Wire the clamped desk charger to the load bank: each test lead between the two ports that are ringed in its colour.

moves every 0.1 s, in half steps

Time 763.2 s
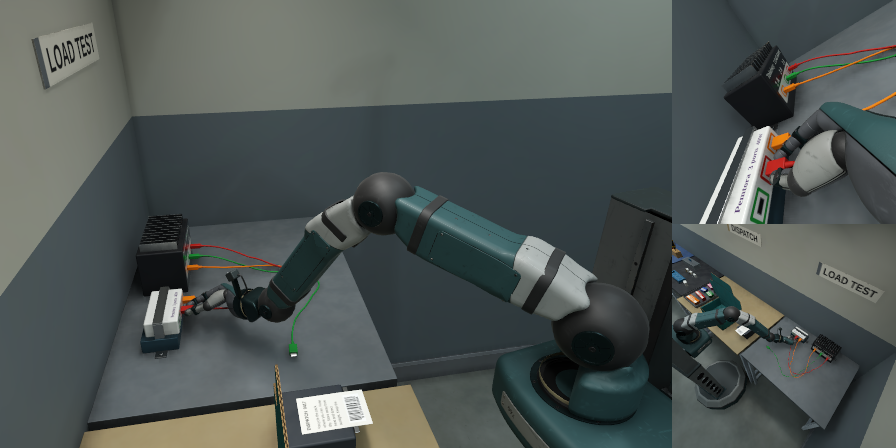C525 R419663484405531489495520598003t509535624i516560626m507546562e519577431

R497504497t509533485i506466482m500499501
R502504499502500499500t508517494i503482492m500500502
R502504499t506497499i500502498m499499506
R504500498t505490500i499509499m499499507
R513492501t505489500i498510499m499499507
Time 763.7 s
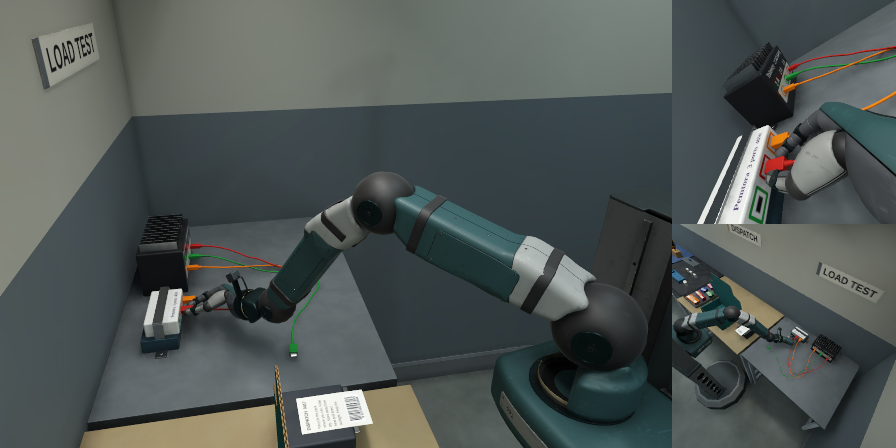C525 R420663484406531489495519598010t514530624i516565625m506544568e519577431

R523482503502502499500t503490501i498509500m500500505
R530466504t500496500i499504500m500500505
R533452505500502500500t499500500i499500500m500500503
R532448503500502500500t499501500i500498500
R527456501500502500500m500500501
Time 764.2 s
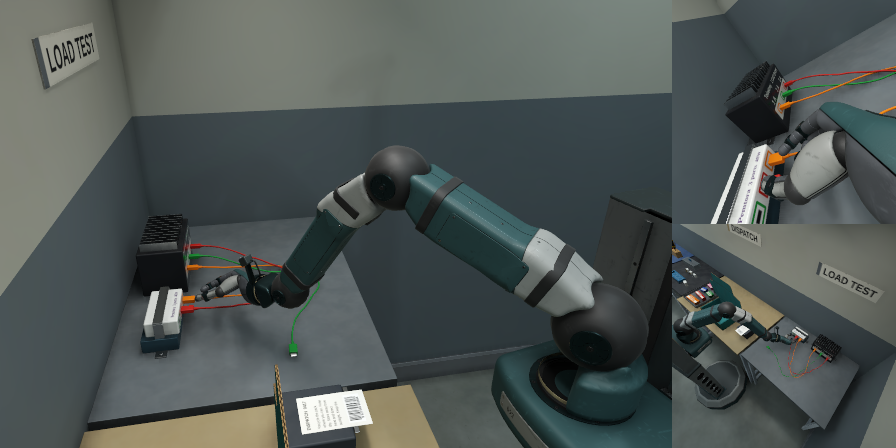C525 R428653485405531492497518598018t515524624i515570625m506544574e524567430

R515474500
hold
hold
hold
R510498493510494489500t500495500i500505500
R522498486522488477500
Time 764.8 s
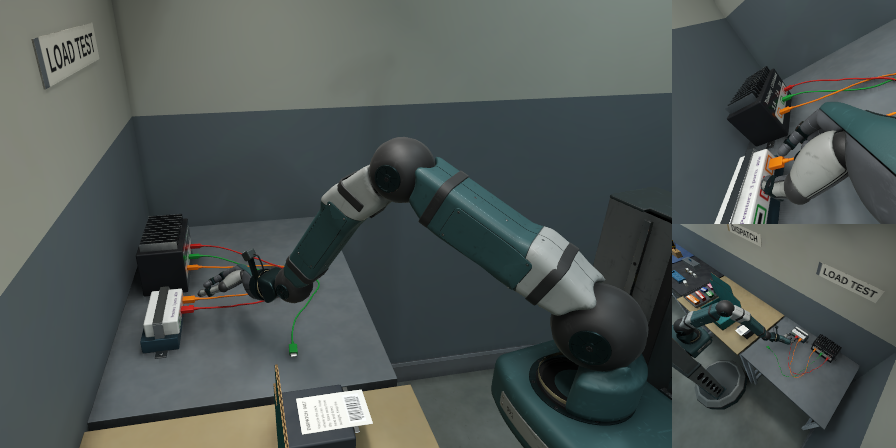C525 R430651485406534491497516599019t515523624i515571625m506544574e526562429

R535496475534480465500t500495500
R545496469544474456500
R551494462551466448500
R555496457554462445500
R556496455556458444500
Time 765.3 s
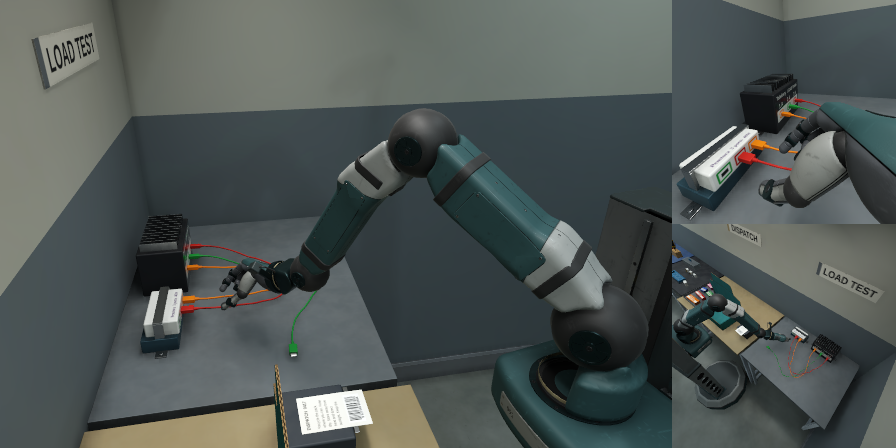C525 R443651477430571492472482594026t515519624i515575625m506544574e533550425

R556498455554454445500
R555500453554452445500
R557502452552450446500
R557502452550448446500
R557502452549446449500
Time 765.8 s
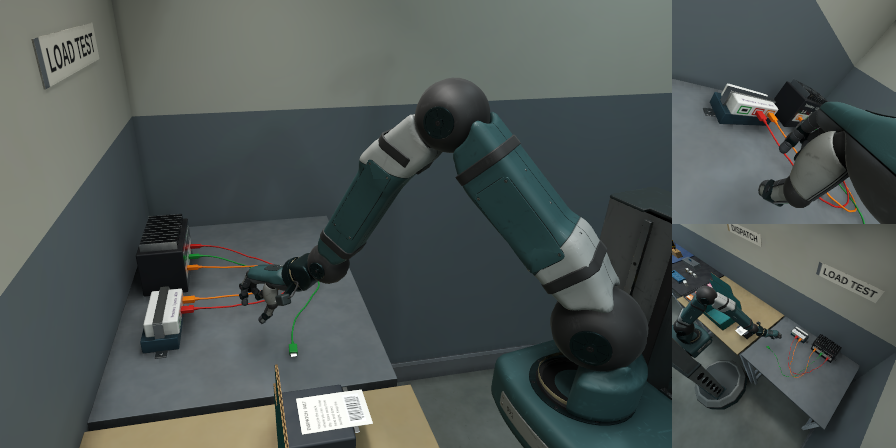C525 R460652466471595512425470558026t515519624i515575625m506544574e541539418

R555506453547446452500
R554512454544446456500
R550518460539450460500
R545522464534454465500
R535520471527464472500
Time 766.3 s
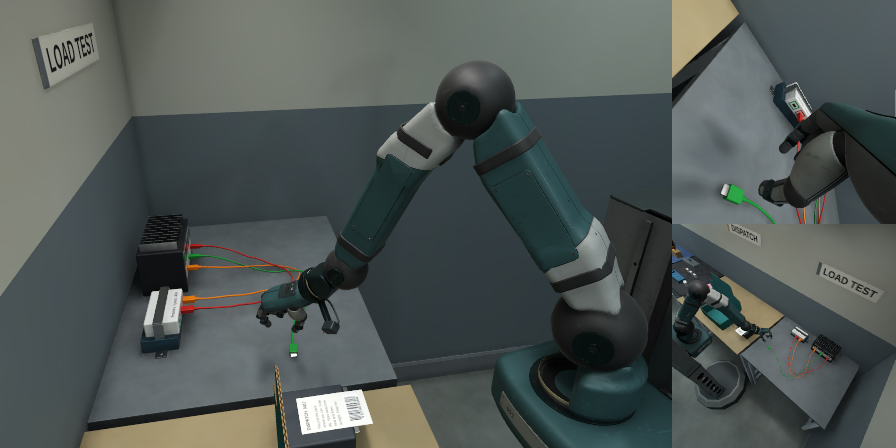C525 R474656456494591541401490509026t515519624i515575625m506544574e545534412

R524516480518474481500
R513508490508486490500
hold
R500500500
hold
R499504503500500500500t500504500i500496500
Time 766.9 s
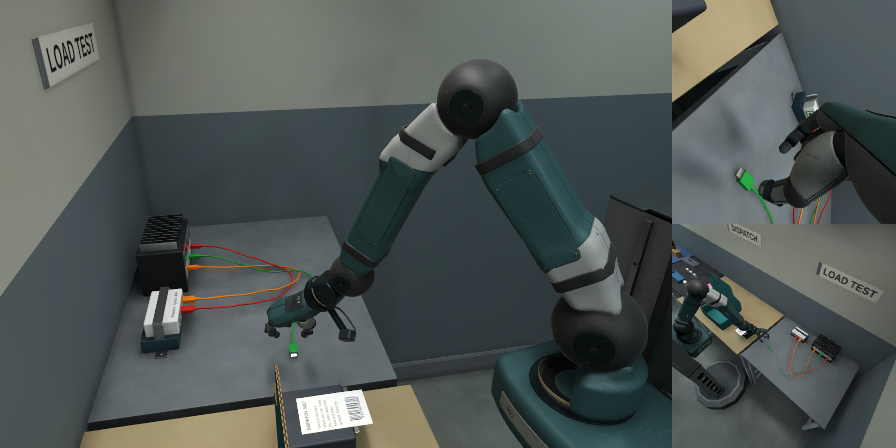C525 R478658454497587548400499496026t515519624i515575625m506544574e545533412

R500516513502500499500t501509499i501492499m500500499
R499532527504500500500t500504500i500497500m500499500
R500546538506502499500t501511498i501489498m500500499
R498548538506502499500t500499500i499500500m500500501
R498542529t499497501i499502501
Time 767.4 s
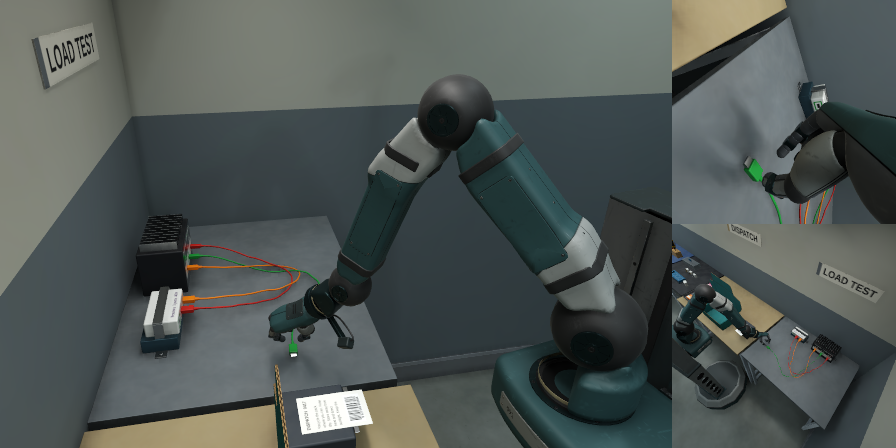C525 R477666461498586552400499497011t516528623i516565624m506543574e540540417

R500536520504500498500
R501532513
R500528511t500499500i500501500
R501518506
hold
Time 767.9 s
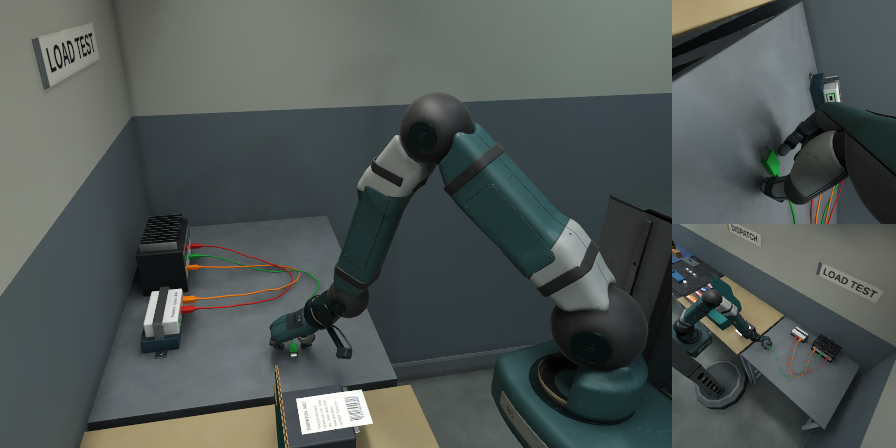C525 R477673464499585553400500497020t515522625i515571626m506543575e535545422

hold
R500502500500500500500
Rt500506500i500494500
hold
Ri500494500
Rt501505500i501493500
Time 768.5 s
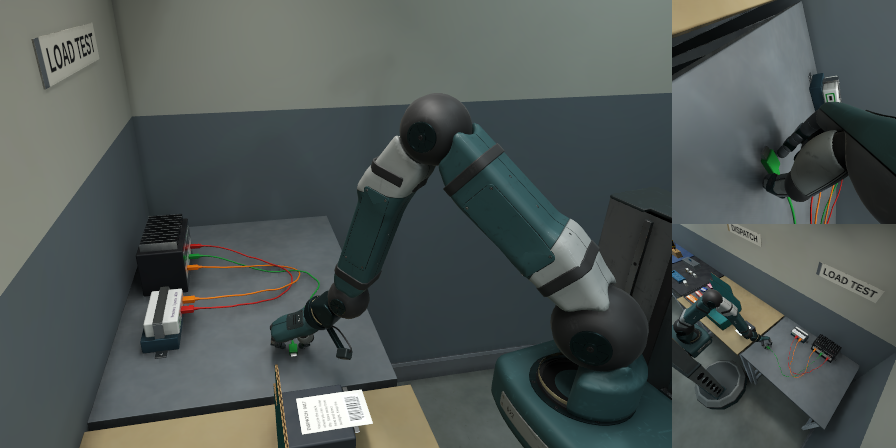C525 R477673464498585553400500497013t514527624i515568626m506543575e535546422

Rt501505500i501493500
Ri501492499
Rt500504500i501491499
R502502499t500505500i501491499
Rt501502499i501495499m500500499
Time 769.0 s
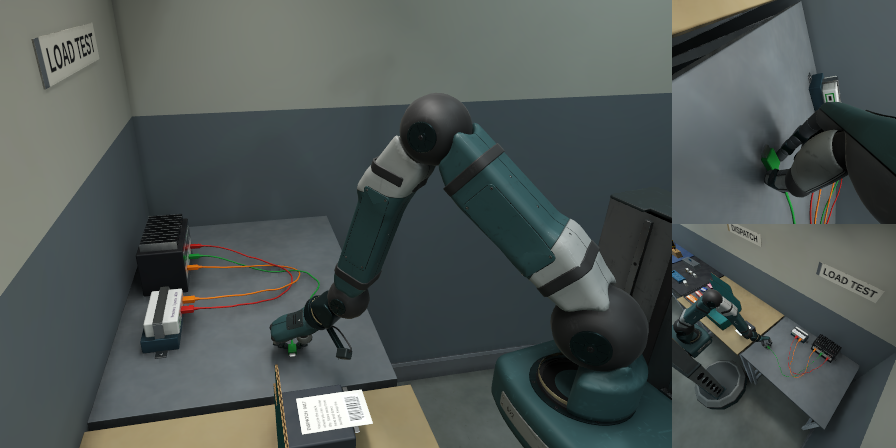C525 R477673464498585553400500497006t515532625i515562627m506543575e535546422

Rt501506498i501492497m500500497
hold
Rt500509498i501491498m500500497
Rt500508498m500500497
hold
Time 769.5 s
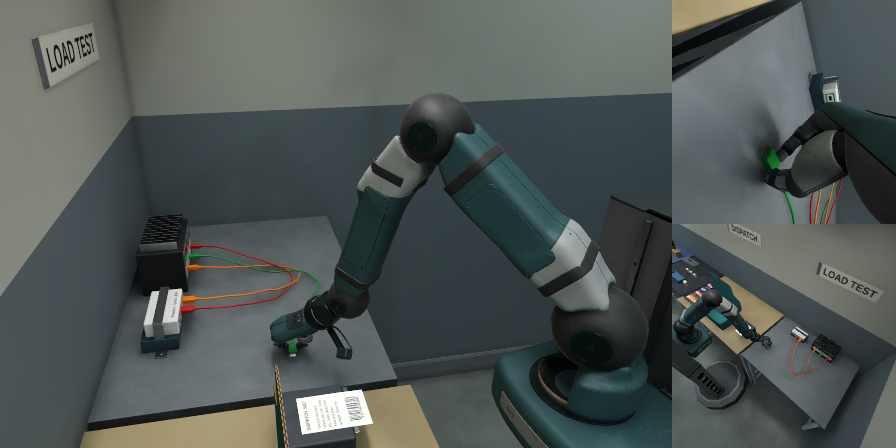C525 R477673464498585553400500497005t515532624i515561626m506544571e535546422

Rm500500497
hold
R500502500497502499500t501508498m500500497
R499502503487512500500
R498502505474524501500
R499502507464534503500m500501498
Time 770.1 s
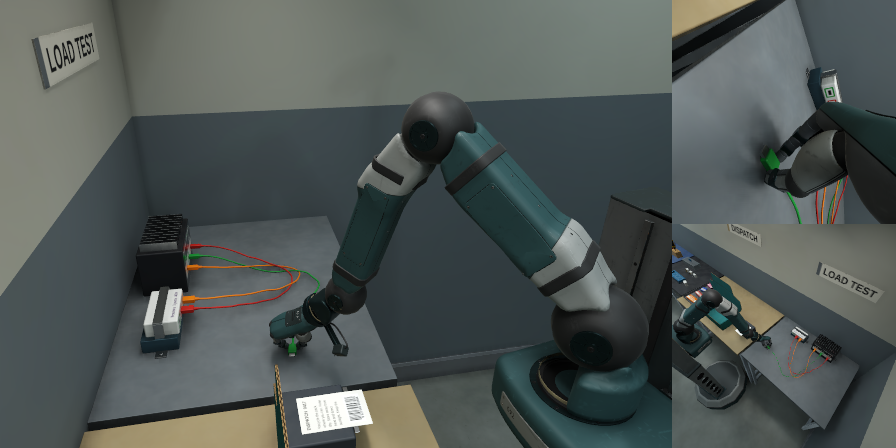C525 R477673464502589546400499505005t515532625i515560626m506544567e536545422

R500502509459544506500
R502502510454556510500
R503502512451566518500
R505504511452574524500
R509504509452580530500
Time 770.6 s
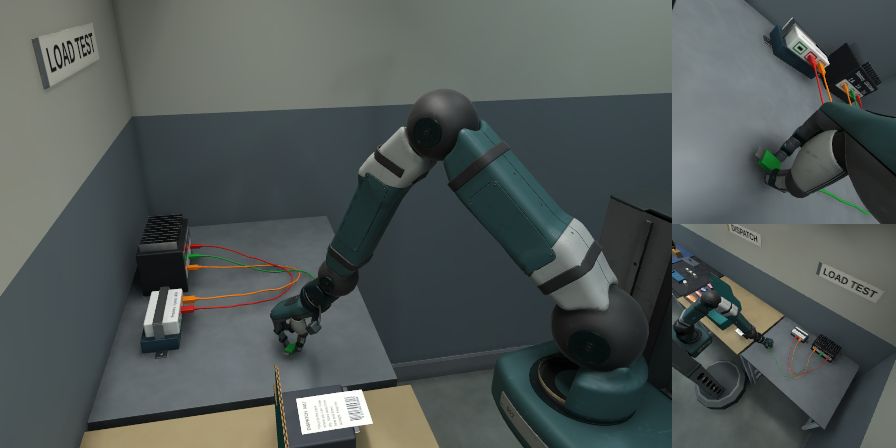C525 R477673465502600505416499554006t514532625i515560626m506545565e538545424

R512506508456580540500
R513506505462578546500
R514506502468570550500
R513510500473560552500
R513510499480550553500
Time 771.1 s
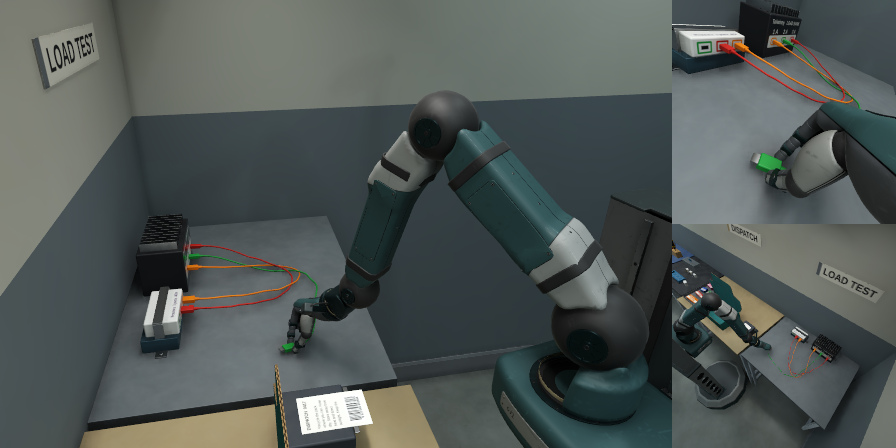C525 R478673465458589485465499594005t514532624i515561627m506545565e539546427

R510512498484542551500
R508512499489532549500
R508512499492526545500
R507510497494520540500
R505510498497514532500
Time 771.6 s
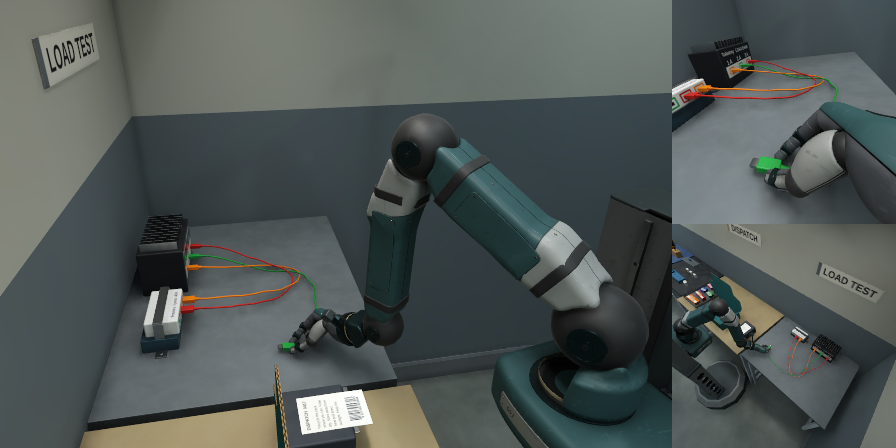C525 R479674465422563494492500600006t515532624i515561627m506545565e533556432

R504506498498508519500
hold
R500504500
R500504500500500500500
hold
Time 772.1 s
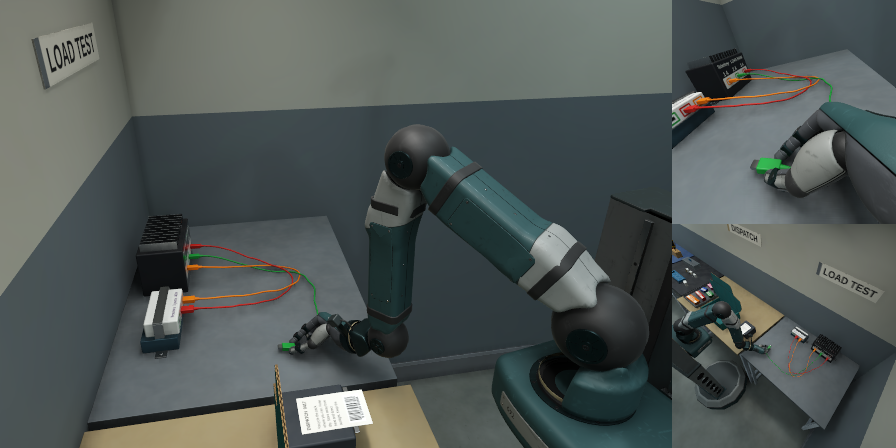C525 R479674465417556496495500600006t515532624i515560626m506545565e531560434

hold
hold
hold
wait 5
R489490500499500503500
R477480504
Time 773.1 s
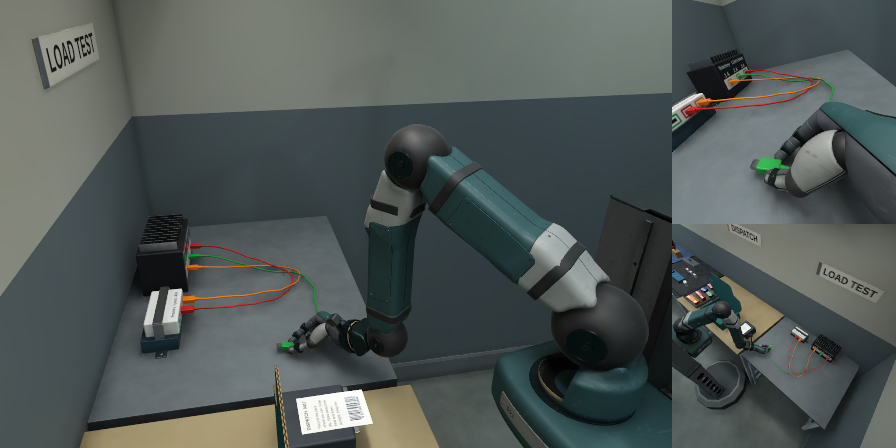C525 R477673465416555496495500600006t515532624i515560626m506545565e531559433

R469472505500498504500t501507498
R464474503499498507500t501505499i501494498m500499501
R450480505499498512500
R432486509500496513500m500499502
R413490511499496518500t501507498
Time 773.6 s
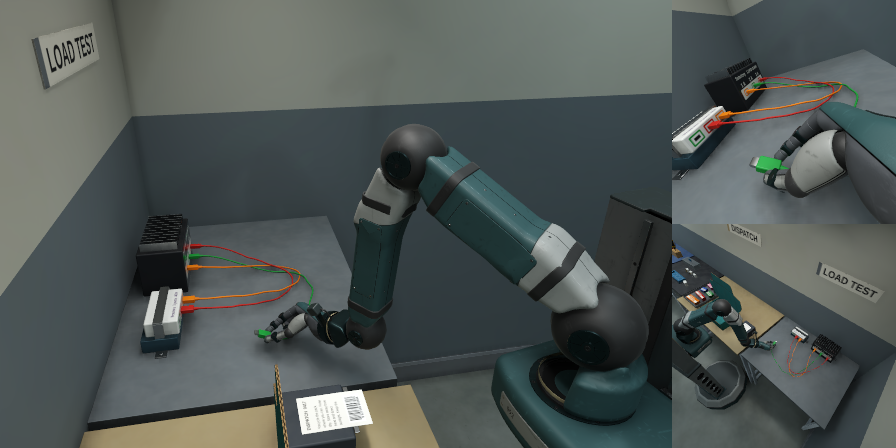C525 R464667467412548494493500600006t516531625i515560626m507544567e530558431

R398492513499496522500
R393502516499496522500
R396512517498496521500
R407518518498498519500t500507499i501492498
R419520515497498517500
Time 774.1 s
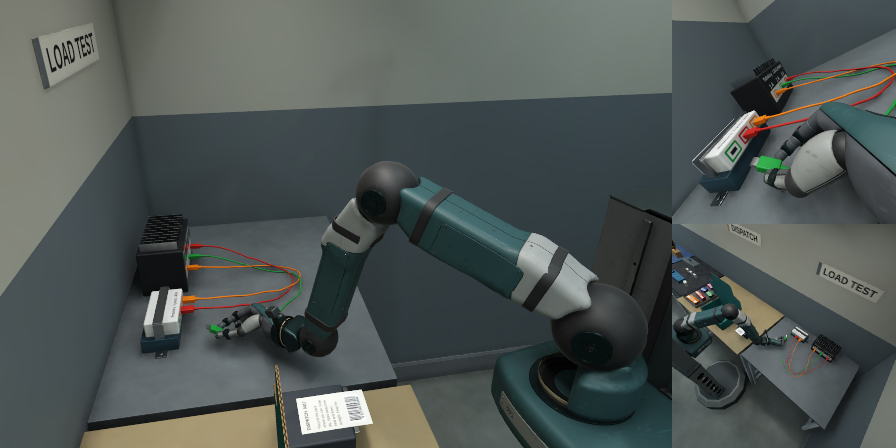C525 R437669471405531490489500599006t516532625i515560626m507544567e521572430

R437518511499498512500t500508498i501491497m500500499
R452518506501498506500m500501498
R461516500500498504500
R466516498499498503500t501507498i501494498m500500499
R479510498500498500500t501506499i501495499m500499501
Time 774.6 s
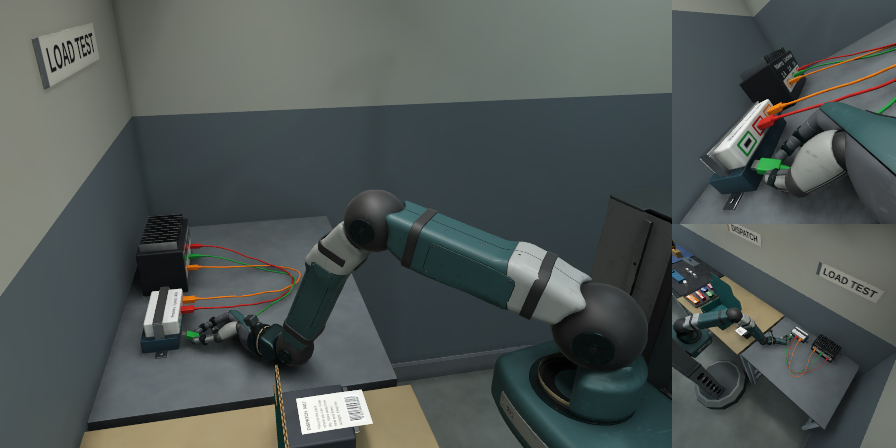C525 R425673471404526487487500599006t515531625i516560626m507545566e516584429

R494504501
hold
Rm500500501
R500502500
R496502500
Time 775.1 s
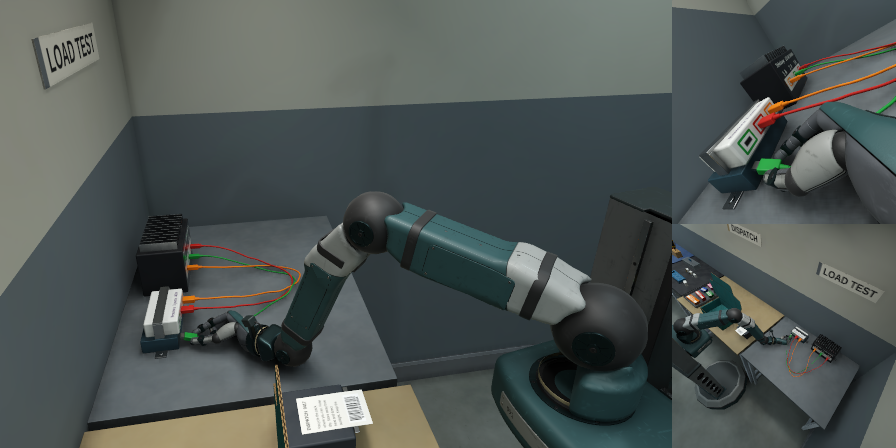C525 R425673471404526487486500599006t516531625i516560626m507544567e516585429

R493502499
R490502498
R490502498
R488504499500498500500
R488504499
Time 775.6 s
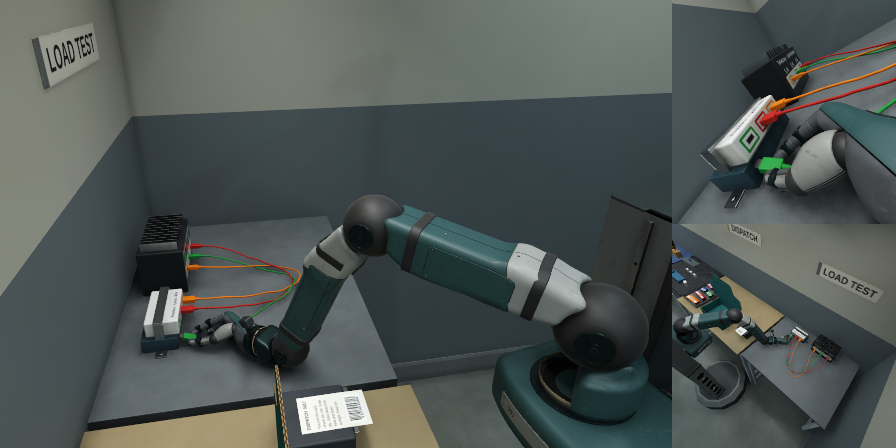C525 R423674471404526486486500599006t515532625i516560626m507544567e516586429

Rt501507498i501493498
R493504499501500502500i501491498
Rt500509497i501490497m500500499
Rm500501498
R496502502501500502500
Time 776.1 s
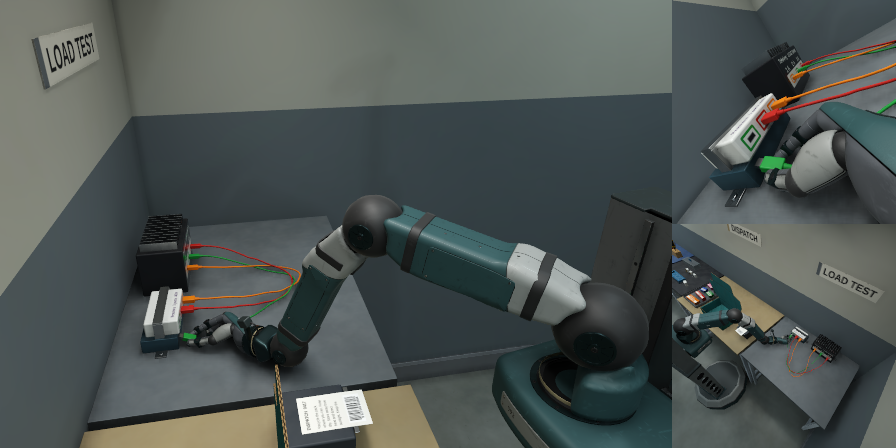C525 R423674471405527486486500599005t515532624i515560626m507544566e515586428

R502498504501500497500t501510498i502489497m500501498
R510492507502500490500m500500498
R510486508502500486500m500500498
R509482509501500482500t501508498i501492497
R504478509499498478500t501506498i501493498m500500501
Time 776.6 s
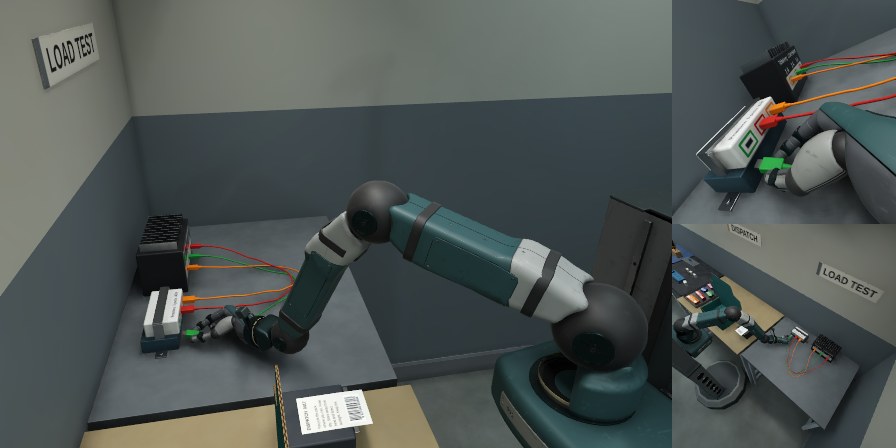C525 R425671473408538486485501599006t515532625i516560626m507545564e517580429

R502476510499498474500m500499503
R502474510499496474500
R502476510497496475500
R500480509498496477500
R497482508498496481500
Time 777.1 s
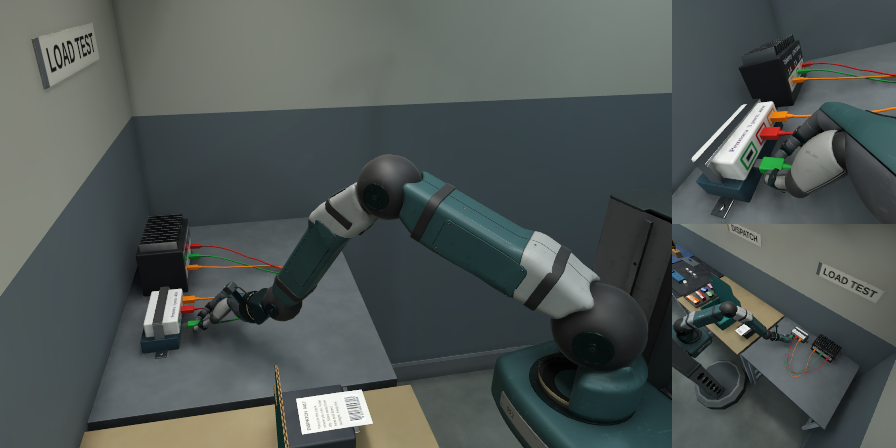C525 R426666475419556483483506598006t515531625i516560626m507544567e521569428

R494484507499496483500
R494484505498496486500
R497490503498498490500
hold
hold
hold
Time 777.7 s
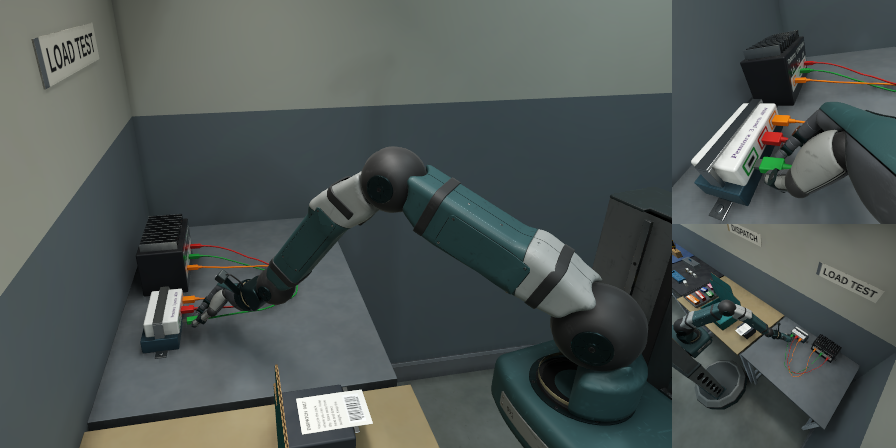C525 R425664476425563481482509598006t515531625i516560626m507544567e522566427

R496496500504498498500m500500501
R494494501505496496500
R494492501505496496500
R496494502505496496500
R496498502
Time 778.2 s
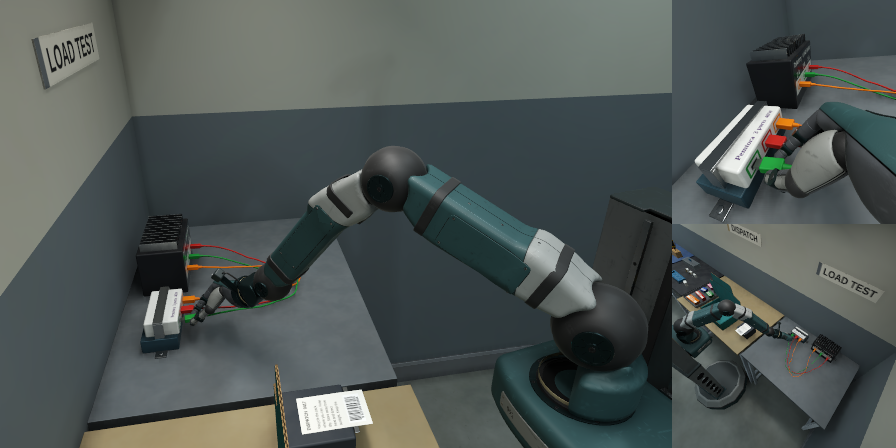C525 R424663476427566480479506598006t515531625i516560626m507544568e522566427

R495504502
R494506501
R496504500
R496502500499500503500
R497500499501502506500
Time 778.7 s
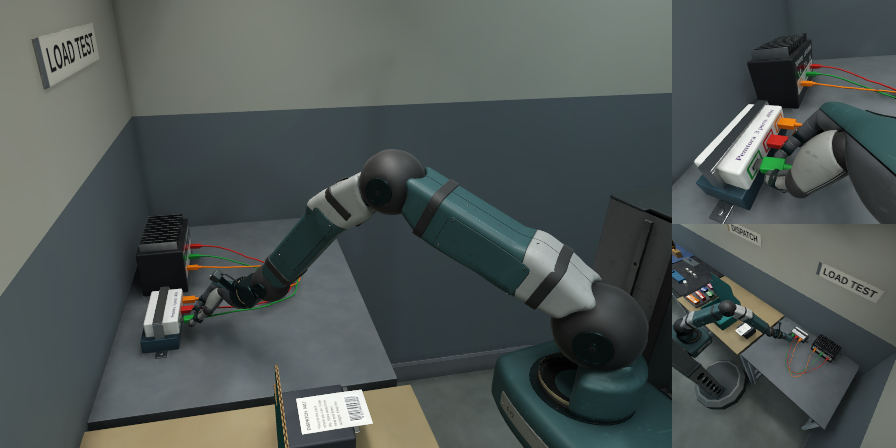C525 R423664476427565480479506598006t514531624i516560626m507544568e522567427

R499502498500504513500
R500502496501506522500t502508498i501492497
R502502495500508529500t502509498i501491497m500500499
R503502497501508530500t502510498i501490497m500500498
R503502497500508533500i502489497m500500497
